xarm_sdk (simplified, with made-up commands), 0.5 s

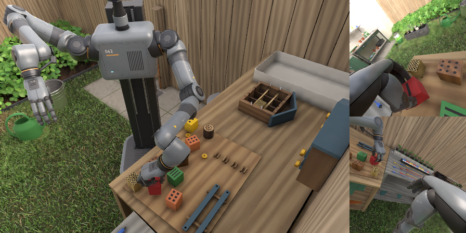R 452 -260 323, 0 1 -100, 94 34 0, 96, tips 17 -13 122, 29 106 123, 6 107 125, -18 107 121. L 652 123 97, -1 1 -100, 0 100 1, 41, tips 16 -17 123, 26 -74 124, 6 -74 125, -13 -41 58. Base. Camera 1196 232 946, -73 -1 -68, 3 100 -5
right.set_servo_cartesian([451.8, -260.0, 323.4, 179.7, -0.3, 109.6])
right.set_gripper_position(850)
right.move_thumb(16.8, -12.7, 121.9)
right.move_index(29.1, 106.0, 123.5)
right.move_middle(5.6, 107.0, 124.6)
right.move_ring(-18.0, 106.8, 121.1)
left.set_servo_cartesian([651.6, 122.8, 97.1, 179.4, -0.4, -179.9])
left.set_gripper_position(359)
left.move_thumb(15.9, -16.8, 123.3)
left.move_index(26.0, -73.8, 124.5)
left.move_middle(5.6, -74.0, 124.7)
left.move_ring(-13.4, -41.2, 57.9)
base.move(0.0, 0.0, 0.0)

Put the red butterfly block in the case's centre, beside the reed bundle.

right.set_servo_cartesian([451.4, -259.9, 323.6, 179.7, -0.3, 109.6])
left.set_servo_cartesian([615.7, 163.9, 178.0, 179.5, -0.6, -168.7])
left.set_gripper_position(229)
left.move_thumb(20.5, -55.8, 111.1)
left.move_index(24.0, -54.2, 119.5)
left.move_middle(5.6, -54.2, 118.2)
left.move_ring(-13.2, -41.3, 57.7)
